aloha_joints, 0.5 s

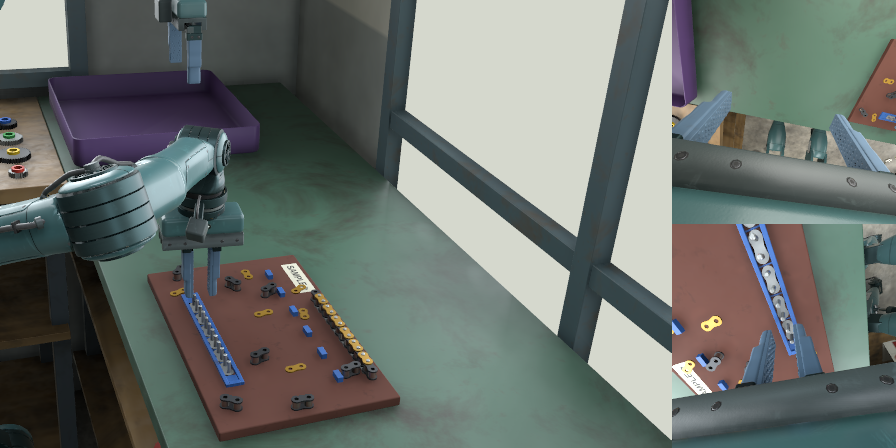R joints 120 40 -114 107 -69 80 -24, 434 -168 57, -1 0 -100, -99 11 1, 22. L joints 140 23 -127 64 -45 100 -150, 507 202 267, 0 0 -100, 0 -100 0, 110. Torso joints 266. Base. Camera 127 -1281 727, 38 82 -44, 92 -39 7
[2.446, 0.399, -2.217, 1.114, -0.780, 1.750, -2.621, 1.00, 2.096, 0.703, -1.996, 1.859, -1.202, 1.402, -0.426, 0.20, 0.266, 0.000, 0.000, 0.000]

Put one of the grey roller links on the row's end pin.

[2.446, 0.400, -2.217, 1.115, -0.780, 1.750, -2.621, 1.00, 2.169, 0.873, -2.135, 1.725, -1.208, 1.443, 0.067, 0.20, 0.266, 0.000, 0.000, 0.000]
